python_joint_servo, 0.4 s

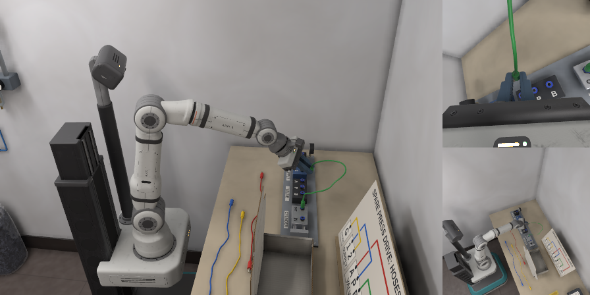R joints -9 4 108 -1 24 40, 629 87 127, 69 10 -72, -34 -83 -44, 11. Torso joints 222. Base. Camera 437 -1088 965, -8 84 -54, 100 7 -5
arm.servo_j([-0.153, 0.062, 1.888, -0.012, 0.422, 0.705])
arm.gripper.move(0.011)
torso.move(0.222)
base.move(0.000, 0.000, 0.000)

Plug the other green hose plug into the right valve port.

arm.servo_j([-0.179, -0.022, 2.021, -0.365, 0.425, 0.669])
arm.gripper.move(0.000)
base.move(0.000, 0.000, -0.001)
